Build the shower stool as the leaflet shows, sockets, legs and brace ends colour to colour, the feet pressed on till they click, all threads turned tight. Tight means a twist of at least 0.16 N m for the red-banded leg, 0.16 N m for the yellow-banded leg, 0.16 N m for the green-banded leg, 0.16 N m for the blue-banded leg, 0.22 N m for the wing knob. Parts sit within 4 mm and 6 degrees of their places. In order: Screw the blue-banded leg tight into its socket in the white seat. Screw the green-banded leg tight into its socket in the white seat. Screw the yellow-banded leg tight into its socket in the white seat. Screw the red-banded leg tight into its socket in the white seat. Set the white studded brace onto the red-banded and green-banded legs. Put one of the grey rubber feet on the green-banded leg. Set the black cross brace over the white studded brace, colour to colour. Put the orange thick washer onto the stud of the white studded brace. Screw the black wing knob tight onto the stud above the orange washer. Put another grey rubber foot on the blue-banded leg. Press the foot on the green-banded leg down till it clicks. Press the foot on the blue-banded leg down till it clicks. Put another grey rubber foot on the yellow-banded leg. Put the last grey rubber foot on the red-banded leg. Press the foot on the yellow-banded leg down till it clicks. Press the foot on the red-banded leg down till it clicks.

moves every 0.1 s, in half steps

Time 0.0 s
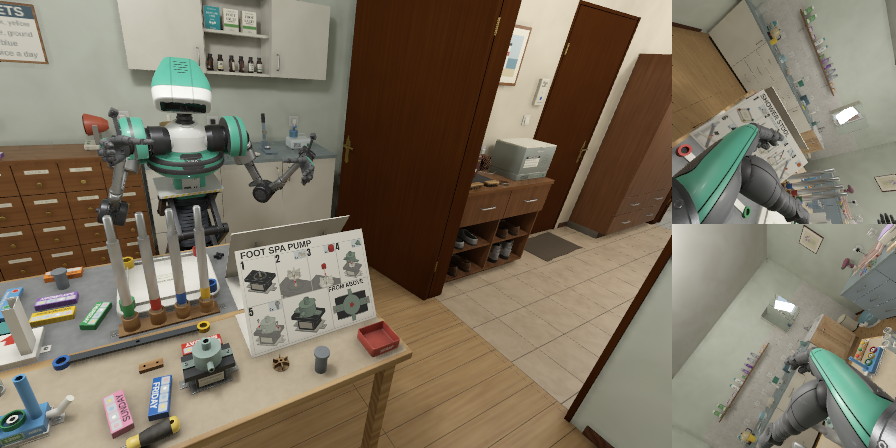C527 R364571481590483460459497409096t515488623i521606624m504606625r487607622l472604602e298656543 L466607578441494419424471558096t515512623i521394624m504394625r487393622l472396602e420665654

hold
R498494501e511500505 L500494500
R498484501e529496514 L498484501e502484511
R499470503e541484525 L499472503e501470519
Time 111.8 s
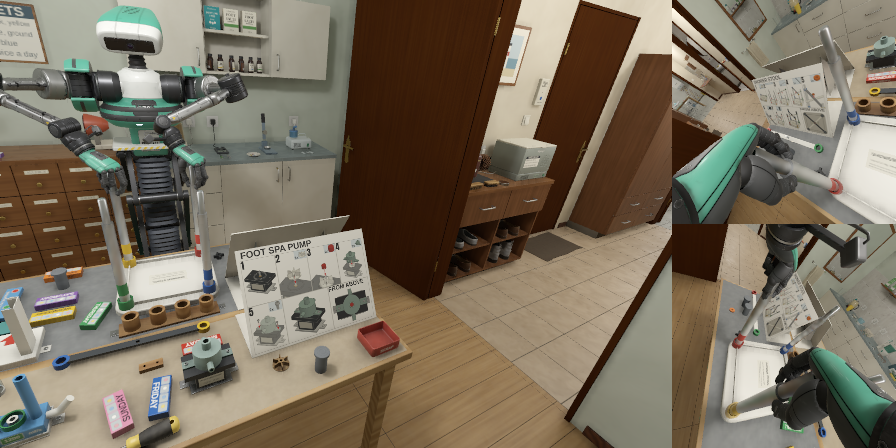C527 R326618509500600500599500484021t514528624i524563625m506565625r491541562l479540556e225546532 L382617537500600501403500524020t516471624i525437625m506437625r490460561l479460555e400540608

R501500502502572499500t503520494m499490496r500500497l500500498e491494504 L502498499498582501500
R501500502500574500500t504521493i498489496l500500498e497522499 L502498499498584501500r500499497l500500498e541488564
R500500500500582500500r499500497l500500498 L501498502498590501500
R502498499500588500500t505521493l500501498 L501498502500598500500e538488574
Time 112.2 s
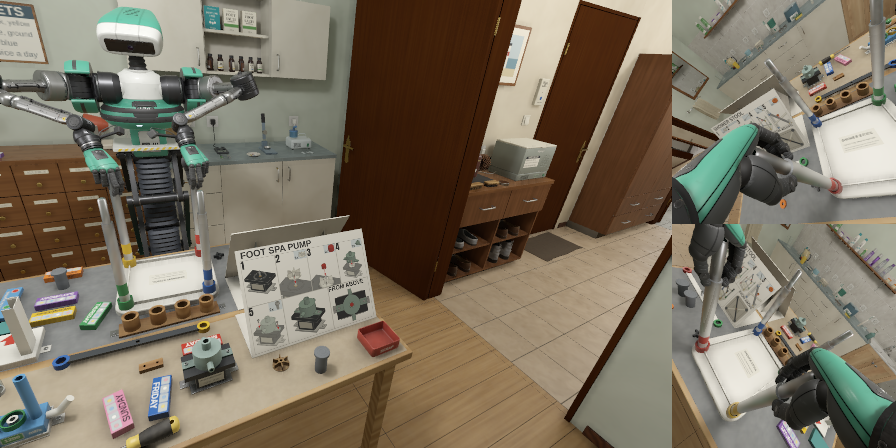C527 R326618509500600501581501441020t514529624i524563625m506564625r490540559l479540554e224548532 L382617537500600501429499570020t516472624i525437625m506437625r490459558l479460553e408539621

R503500498500592500500 L502500499500602500500t500477492i497510497r500499498l500499499
R502500499500590500500r500501498l500501498 L503498501498600501500
R502498499498580501500 L503498501498588501500e515490543
R502498499498570501500 L503500501498576501500t500478493i498511496r499498499l500499499
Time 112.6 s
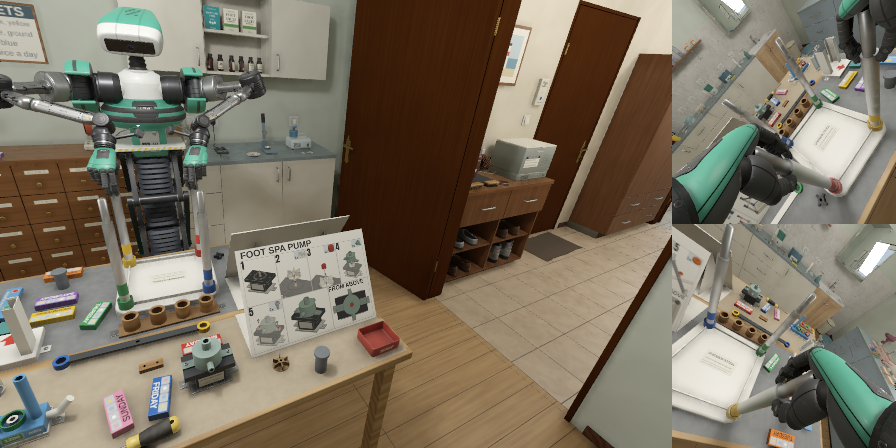C527 R326619509500600500527500404020t514528624i524563625m506564625r490541557l478541551e234550529 L381617537500600500496500600020t515471624i524436625m506436625r490458556l478459552e413538632

R500498500500564500500r500502499l500501499e557500491 L503500498498570501500
R499500498500560500500 L503498498498568501500e508528509
R502500499501560502500 L501498497498566501500e512560507
R500500500501562502500e561498497 L502500499499568503500e510584508
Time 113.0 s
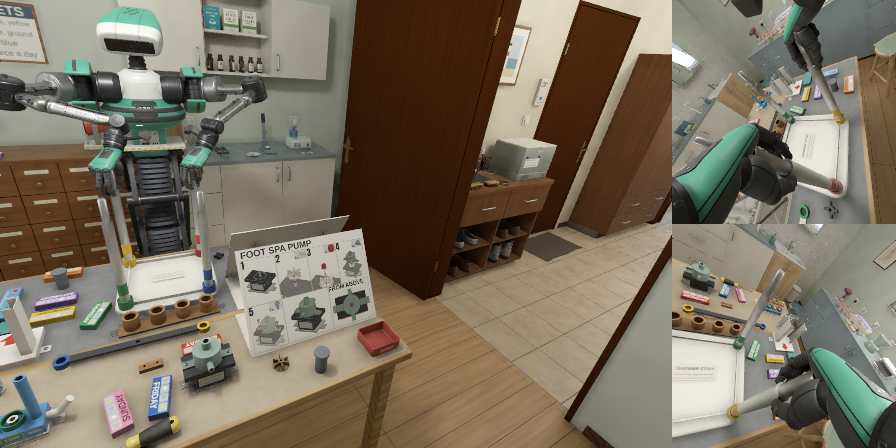C527 R326619509501600500484500401020t515529624i524563625m506564625r490543556l478542551e245551528 L381618537500600500543500590020t515471624i524437625m506436625r490457556l478458551e415542634

R500498500501570502500 L503498498501578502500e501586487
R500498500501580502500 L502500499500590500500
R500500500500586500500e572508507 L500500500500598500500
R500500500500588500500e573482511 L499500498501602502500
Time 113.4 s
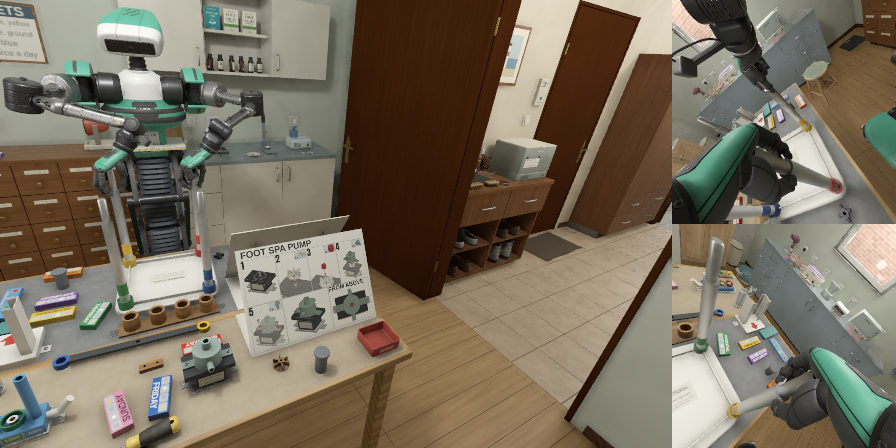C527 R326619509500600500434500425020t515529624i524563625m506564625r490543556l478542551e259552528 L382618537501600500588499547020t515471624i524436625m506436625r490457556l478458551e413556629

R498500501500590500500 L499500498501602502500
R497500499501590502500 L499500498501602502500
R497500499501590502500 L497500499500602500500
R497500499500586500500e566430526 L497500499502600499500e425494411
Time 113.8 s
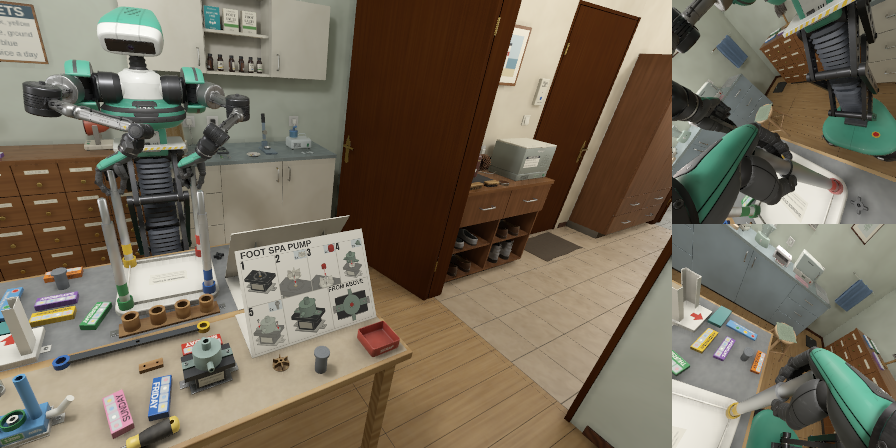C527 R326619509499600500404499472020t515529624i524563625m506564625r490543556l478542551e270554531 L382618537500600499599500486020t515471624i524437625m506436625r490457556l478458551e402559611

R498500501499572498500e561408526 L497498499502584499500
R497500499499562498500t502520494i498486496e561408536 L498498501502566499500
R497500499500552500500e562434542 L498498501502554499500
R497498499500542500500e556446544 L498498501502548499500
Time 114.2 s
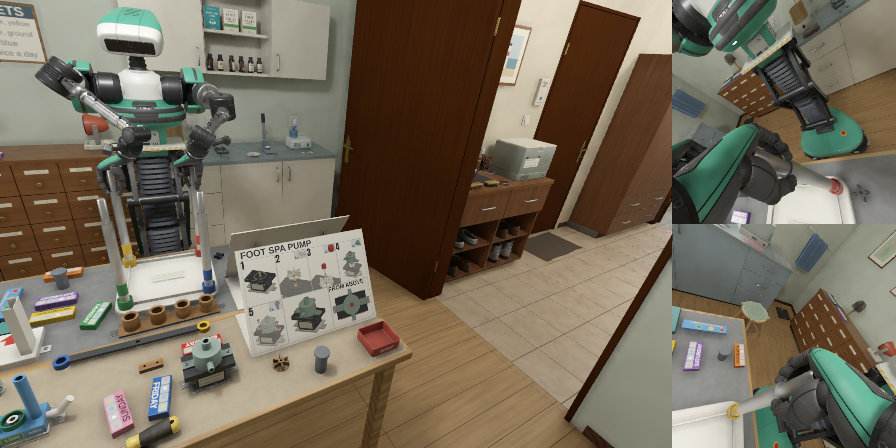C527 R326619509499600499402499520020t515528624i524563625m506564625r490543556l478542551e283537538 L382618537499600500577500436020t515471624i524437625m506436625r490457556l478458551e391558599

R499498498499526498500 L497498499502530499500
hold
hold
L498498501
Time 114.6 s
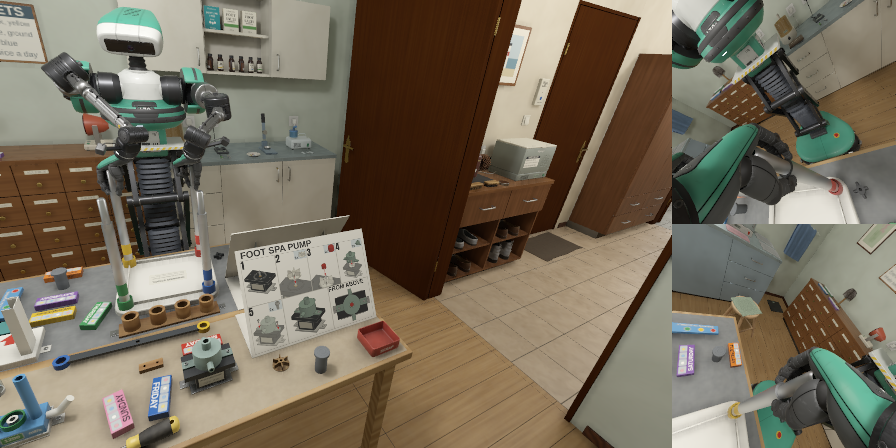C527 R326619509500600499404500528020t515528624i524563625m506564625r490543556l478542551e287534541 L382618537500600500571500430020t515471624i524437625m506436625r490457556l478458551e387558596

Lt499478493
hold
Re505496504
R499498503
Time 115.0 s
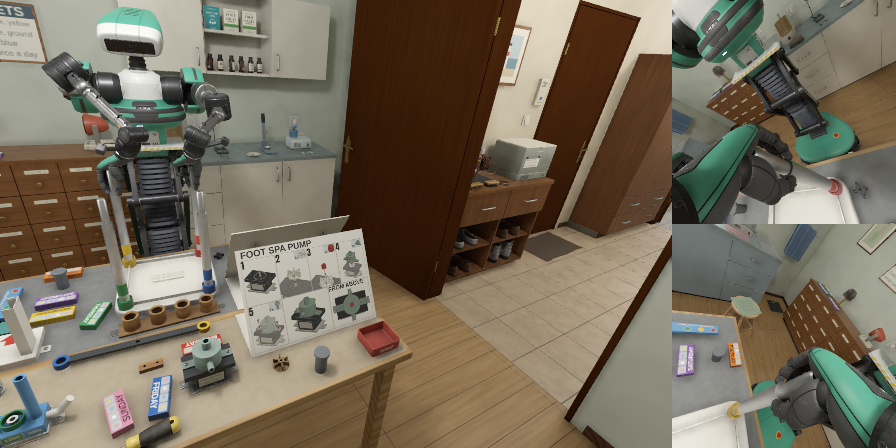C527 R326619509500600499404500528020t515528624i524563625m506564625r490543556l478542551e287533541 L382618537500600500571500430020t514471624i524437625m506436625r490457556l478458551e387558596

hold
hold
Rt504520494i497488496m500492497 Lt500479493i499510497
Rt502510497i499494498m500496498 Lt500490497i499505499m500505498
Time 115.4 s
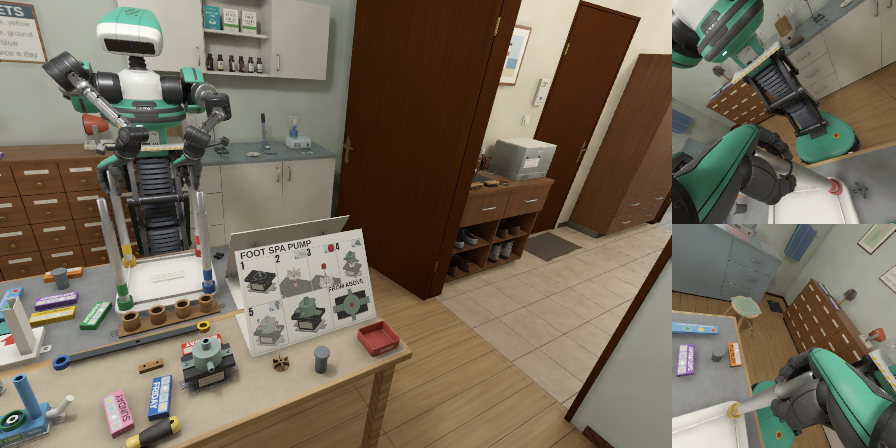C527 R326619509500600499404500528020t515528624i524563625m506564625r490543556l478542551e287533541 L382618537500600500571500430020t514471624i524437625m506436625r490457556l478458551e387558596

Rt499500500i501500500m500501500 Lt500501500i499500500m500500501
Rt500499500i500501500 Li499499500m500499500
Rt500499500i500501500m500501500 Lt500501500i500498500m500498500
Rt500498500i499502500m500502500 Lt500501500i500498500
Rt500497500i500503500m500503500 Lt500503500i500497500m500497500
Rt500492500i499510499m500508500r500499502l500499501 Lt500508500i500492500m500492500r500501502l500500502
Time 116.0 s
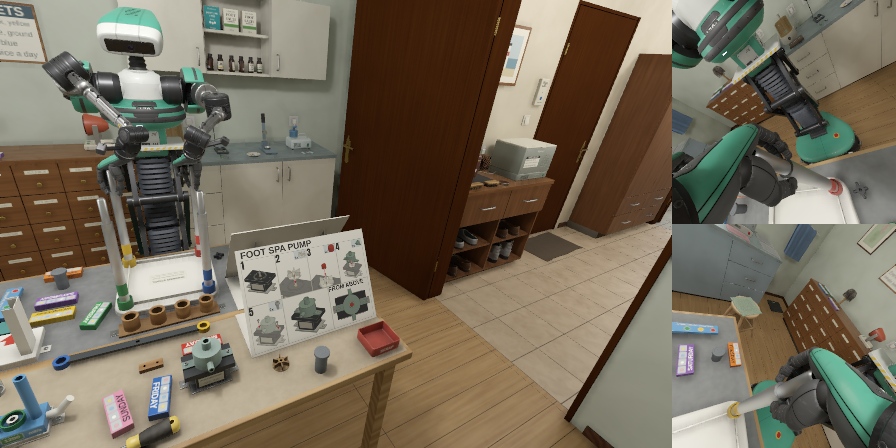C527 R326619509500600499404500528026t515525624i524566626m506566625r490543556l478542551e287533541 L382618537500600500571500430026t514474624i523434625m506434625r490457556l478458551e387558596

Rt500494500i500508500r500498506l501498505 Lt500507500r500502506l501502505
Rr500499505l500498504 Lt500504500r500501504l500501503
Ri500501500m501502500r500499503l501499505 Lr501503504l501502505
Rr500500502l501499504 Lt501500500r501502504
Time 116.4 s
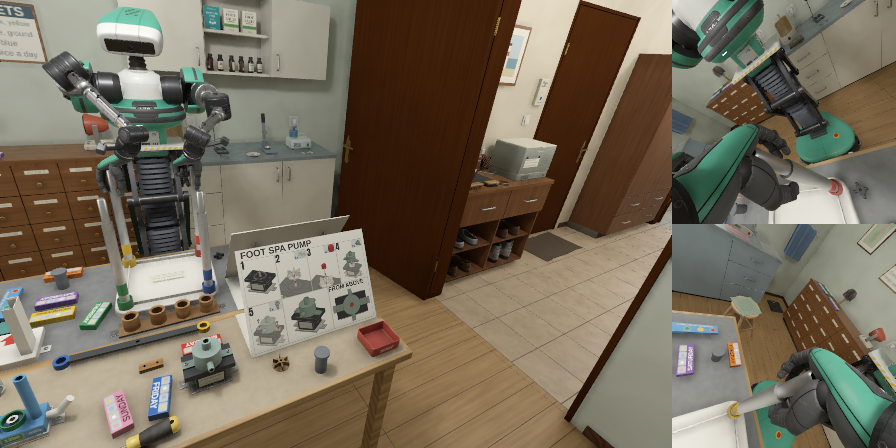C527 R326619509500600499404500528040t515519624i524574626m506574625r490541561l478540555e287533541 L382618537500600500571500430040t514481624i523426625m506426625r490459561l478460556e387558596

Rr500500502l501499504
R500500500501476502500r500500502l500500502e491498497 L500500500499474498500r500500502l500500502
R501500502503440501500r500500502l500500501e475492488 L500500500499434498500r499500502
R502500503503416501500r500500502e459492479 L501500502500404500500r499499501
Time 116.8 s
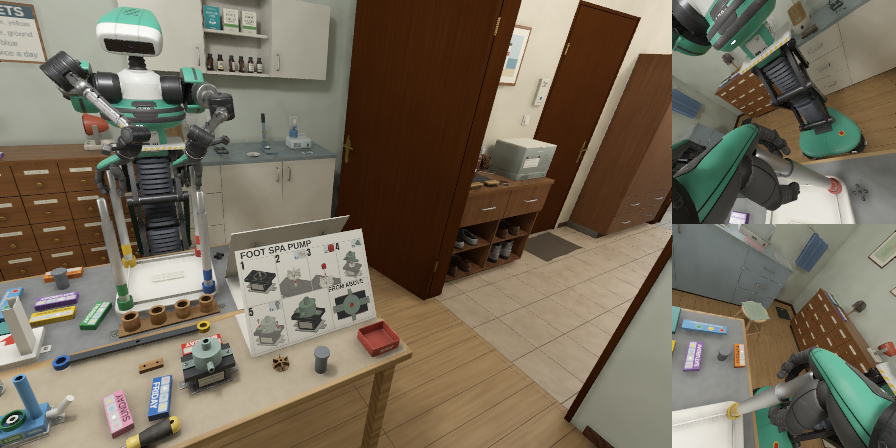C527 R326619509500600500400500509041t515519624i524574625m507574625r490541564l479539559e285532540 L382618537501600500584499445040t515481624i523426625m506426625r490461565l478461559e392558600

R502498503500408500500e445498472 L502498503499394503500r500499501
R501498502499406498500r500499501e435508469 L499498503498394501500e577494596
R500498500499406498500r500499501 L498498501498394501500
R499496498499408498500e440486483 L497496499498394501500
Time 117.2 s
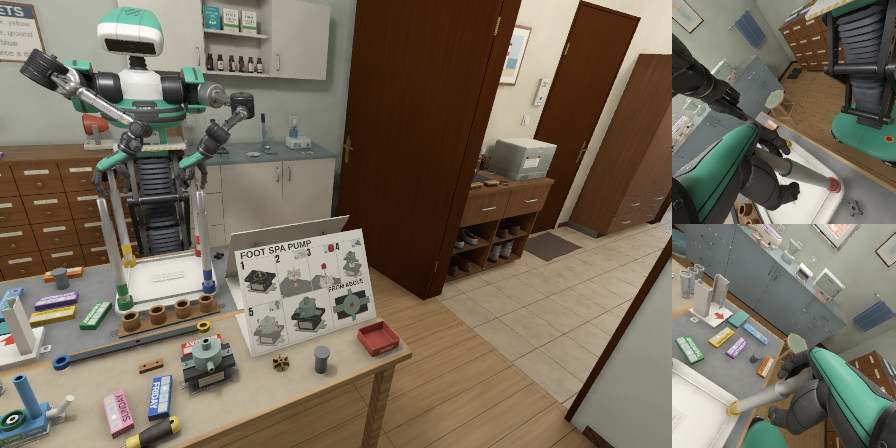C527 R326619510500600501416501446041t515519624i524574625m507574625r490540566l479539559e273532535 L382618537501600500599499516040t515481624i523426625m506426625r490460566l478461559e408557618

R500498500498408501500e436492483 L500498500498394501500e545476588
R500500500498412501500 L500498500498398501500
R500500500500420500500e433500487 L498498501497406502500e521456556
R500500500500426500500 L498498501497414502500
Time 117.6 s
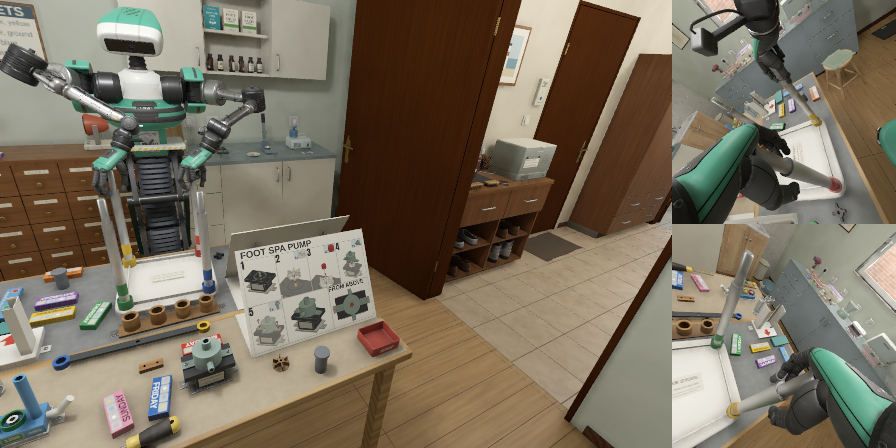C527 R326619510500600500464500407041t515519624i524574625m507574625r490540566l479539559e260530532 L382618537501600500564499577040t515481624i523426625m506426625r490460566l478461559e415551633

R500500500499432498500e434506492 L498498501498422501500e503446519
R497500499499436498500e430514492 L498498501501428502500
R497500499500438500500 L498498501501430502500e498482501
R499500498500434500500e431518498 L500500500500426500500
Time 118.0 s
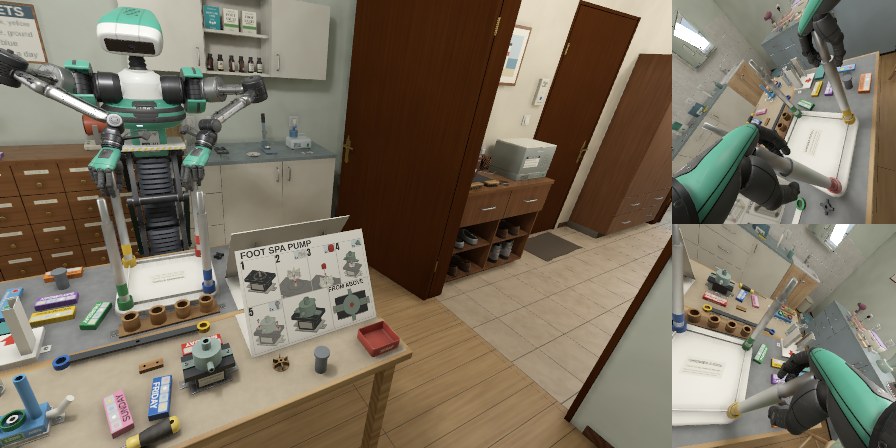C527 R326619510500600500511500401041t515519624i524574625m507574625r490540566l479539559e247532530 L382618537499600501517500599040t515481624i523426625m506426625r490460566l478461559e415543635

R500498500500432500500e425530500 L502500499500420500500
R500498500500424500500 L501498497499412498500
R500502500502416499500e428532508 L499500498500404500500
R499500498502414499500 L498498497500400500500
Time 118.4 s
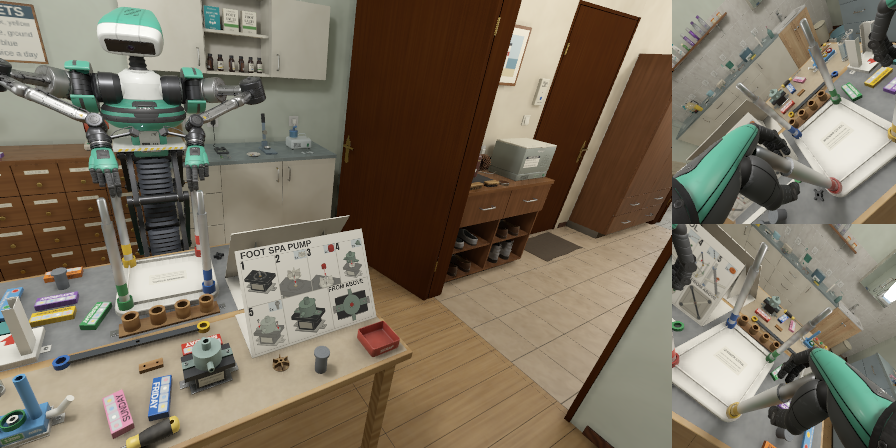C527 R327619510499600500560501420041t515519624i524574625m507574625r490540566l479539559e232538531 L382618537499600500458500591040t515481624i523426625m506426625r490460566l478461559e413543630

R497500499502418499500 L501498497500404500500
R499500498500422500500 L500500500502410499500
R500498500500426500500e491498504 L501500502502416499500e462506434
R502498499499430498500e492530498 L501500502502422499500
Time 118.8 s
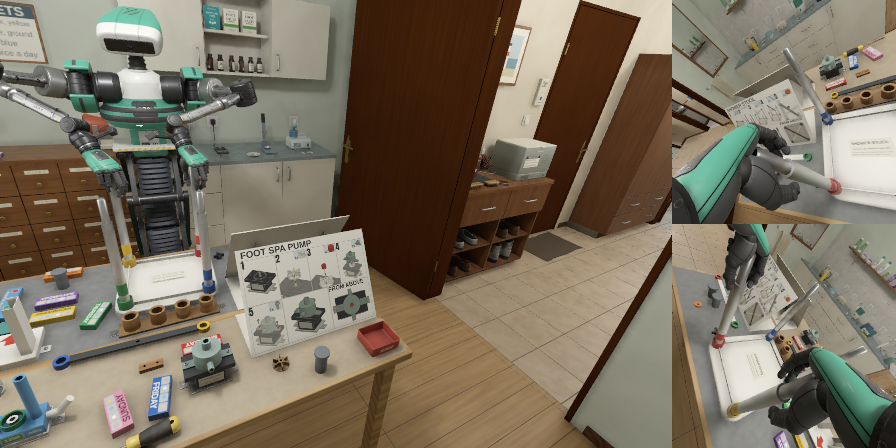C527 R326619510499600500591501459041t515519624i524574625m507574625r490540566l479539559e227538532 L382618537499600499416500554040t515481624i523426625m506426625r490460566l478461559e406545616

R502498499499432498500e489560495 L500500500502422499500
R499500498500426500500e500574493 L497500499503416501500e474506465
R497500499500420500500 L497500499503410501500
R498502501502412499500 L500502500503404501500e449522445
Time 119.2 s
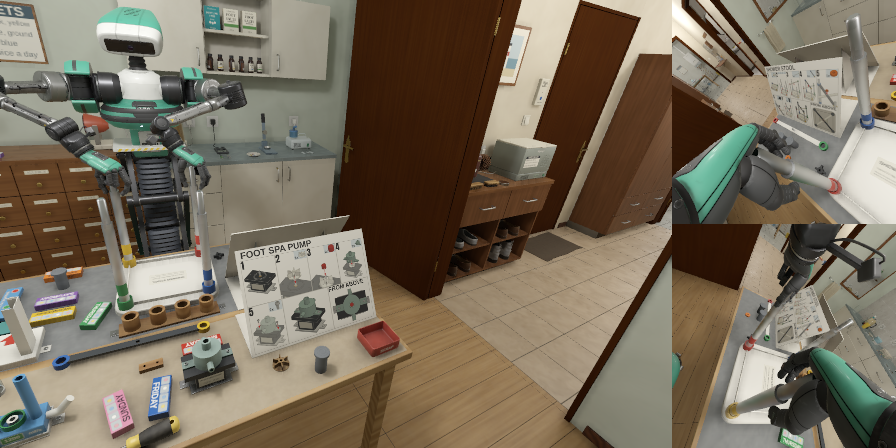C527 R326619509499600500599501515041t515519624i524574625m507574625r490540566l479539559e227551531 L382618537499600499400499490040t515481624i523426625m506426625r490460566l478461559e398548605

R503498501502414499500 L500500500502406499500e445496450
R504498502500442500500 L503500501502438499500
L502494499500474500500
R497502502500496500500 L498502504500496500500
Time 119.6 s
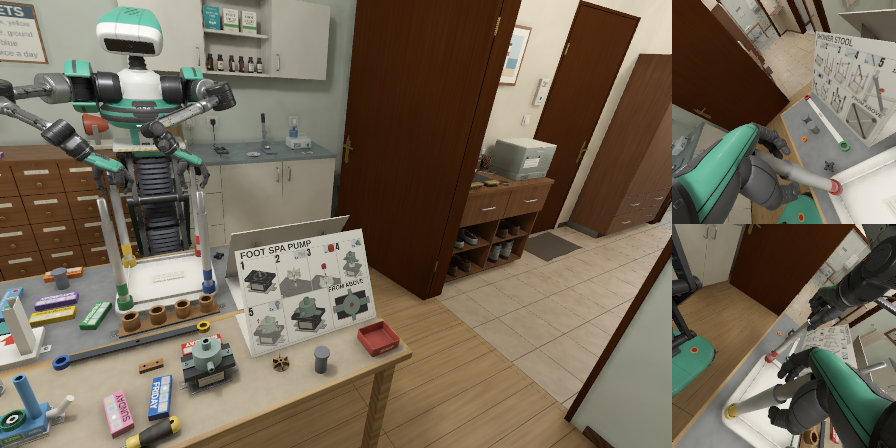C527 R326618509500600500585500553041t515519624i524574625m507574625r490540566l479539559e235554529 L382618536500600500415500448040t515481624i523426625m506426625r490460566l478461559e390548598

hold
hold
L502500499
R502500499
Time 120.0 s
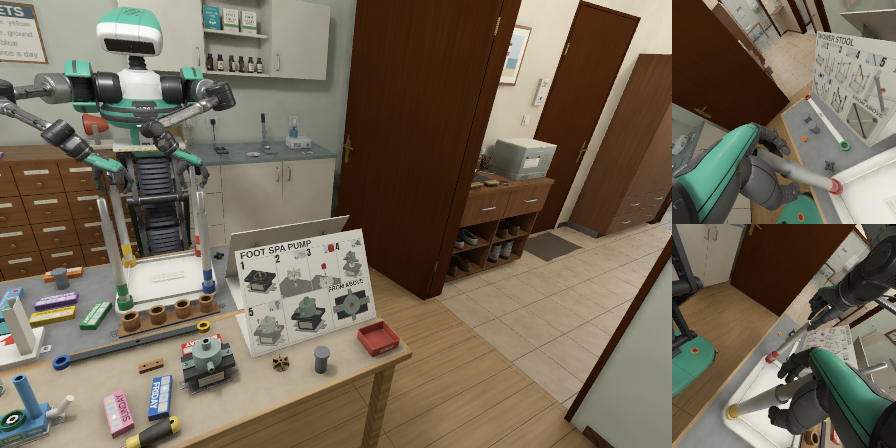C527 R326619510500600501584500554041t515519624i524574625m507574625r490540566l479539559e235554529 L382618537500600500415500448040t515481624i523426625m506426625r490460566l478461559e390548598

R502500499 L503502501
R502500499 L503502501
hold
hold
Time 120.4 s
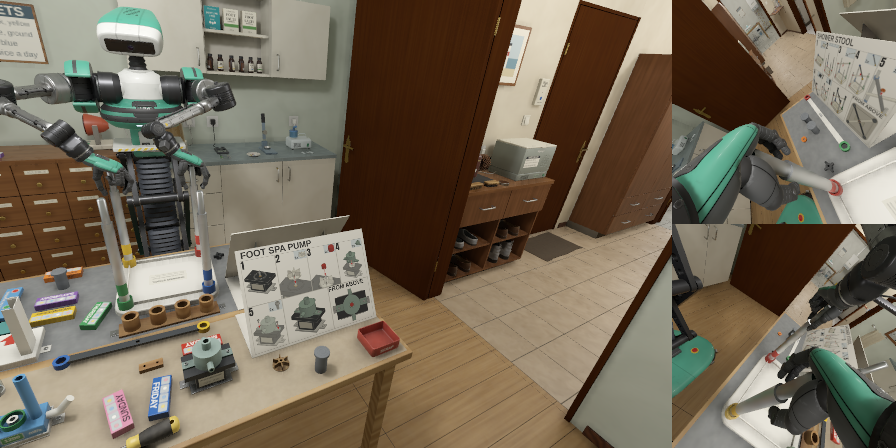C527 R326619509500600501584500554041t515519624i524574625m507574625r490540566l479539559e235554529 L382618537500600500415500448040t515481624i523426625m506426625r490460566l478461559e390548598

R500500500
hold
Rt500505500i500495500m500496500 Lt500495500i500505500m500505500
R497498499 L497498499
Rt500505500i500495500m500496500 Lt500495500i500505500m500505500
Rt500504500i500495500m500496500 Lt500496500i500505500m501505500
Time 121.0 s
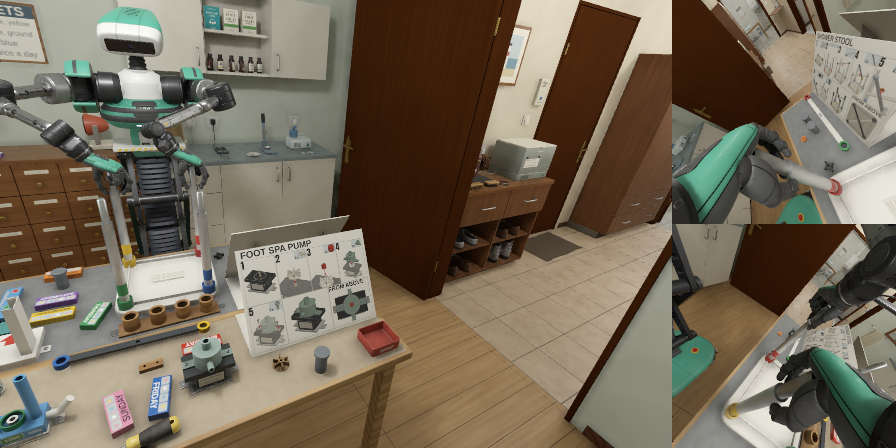C527 R326619509500600501584500554031t515524624i524569625m507570625r490540566l479539559e235554529 L382618537500600500415500448030t515476624i523431625m506431625r490460566l478461559e390548598

Rt500504500i500495500m500496500 Lt500496500i500505500m501505500
Rt500504500i500495500m500496500 Lt500496500i500505500m500506500
Rt500499500i500495500m500496500 Lt499500500i500505500m500506500
Ri499500500m500496500 Lt500499500i500501500m500501500
